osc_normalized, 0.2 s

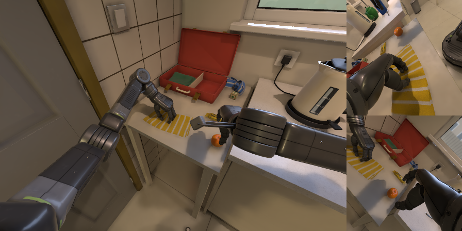R 455 -59 982, 24 2 -97, 97 5 24, 70, tips 15 5 125, 23 89 126, 6 89 125, -10 40 66, -21 39 60. L 589 179 855, 0 -4 -100, 14 99 -4, 23, tips 15 -30 123, 23 -68 125, 6 -68 125, -10 -40 65, -21 -40 59. Base. Head 13 38. Camera 119 19 1337, 71 18 -68, 23 -97 -2

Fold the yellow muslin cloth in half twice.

[0.000, 0.000, 0.000, 0.000, 0.000, 0.000, -0.46, 0.000, 0.000, 0.000, 0.000, 0.000, 0.000, 0.000, 0.000, 0.000, 0.000, 0.000, 0.000, 0.000, 0.000, 0.000, -0.001, 0.000, 0.003, 0.000, 0.000, 0.000, 0.59, 0.007, -0.075, -0.010, 0.000, 0.019, -0.004, 0.000, 0.019, -0.005, 0.000, 0.000, 0.000, 0.000, 0.000, 0.000, 0.000, 0.000, 0.000, 0.000, 0.000]
